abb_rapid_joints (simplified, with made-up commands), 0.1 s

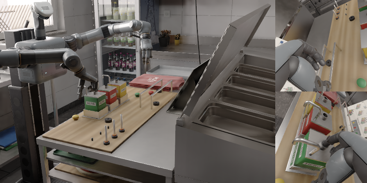R joints 68 90 -61 123 112 -57 -23, 502 -193 144, -2 -8 -100, 36 93 -8, 59, tips 16 -5 124, 28 98 125, 6 44 75, -13 40 67. L joints 83 80 -66 92 118 -66 -25, 622 254 242, -1 0 -100, -57 82 0, 36, tips 17 -21 124, 26 -73 124, 6 -73 124, -13 -40 67. Torso joints 632. Base. Camera 1389 -1451 649, -41 86 -31, 90 43 -2
T_ROB_R: MoveAbsJ [68.1,89.7,-61.0,123.5,111.7,-56.6,-22.7], v10, fine, tool0;
T_ROB_R: g_MoveTo 59.0;
T_ROB_R: Set_thumb [16.4,-5.0,123.7];
T_ROB_R: Set_index [28.2,97.5,124.5];
T_ROB_R: Set_middle [5.6,43.5,75.0];
T_ROB_R: Set_ring [-13.1,40.5,66.6];
T_ROB_L: MoveAbsJ [83.1,80.0,-65.6,92.2,118.1,-66.1,-25.5], v10, fine, tool0;
T_ROB_L: g_MoveTo 35.6;
T_ROB_L: Set_thumb [16.8,-20.7,123.7];
T_ROB_L: Set_index [25.9,-72.7,124.3];
T_ROB_L: Set_middle [5.6,-73.0,124.4];
T_ROB_L: Set_ring [-13.1,-40.2,66.8];
Set_torso [631.7];
Set_base [0.0,0.0,0.0];

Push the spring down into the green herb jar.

T_ROB_R: MoveAbsJ [68.8,88.5,-61.7,123.3,110.1,-58.3,-21.2], v50, fine, tool0;
T_ROB_R: g_MoveTo 58.1;
T_ROB_R: Set_thumb [16.6,-5.4,123.7];
T_ROB_R: Set_index [28.2,94.9,125.0];
T_ROB_R: Set_middle [5.6,44.1,74.3];
T_ROB_R: Set_ring [-13.2,40.2,66.4];
T_ROB_L: MoveAbsJ [83.1,79.6,-65.6,91.7,118.1,-66.3,-25.6], v20, fine, tool0;
T_ROB_L: g_MoveTo 35.9;
T_ROB_L: Set_thumb [16.9,-20.8,123.8];
T_ROB_L: Set_index [25.9,-73.1,124.7];
T_ROB_L: Set_middle [5.6,-73.4,124.6];
T_ROB_L: Set_ring [-13.2,-40.4,66.6];
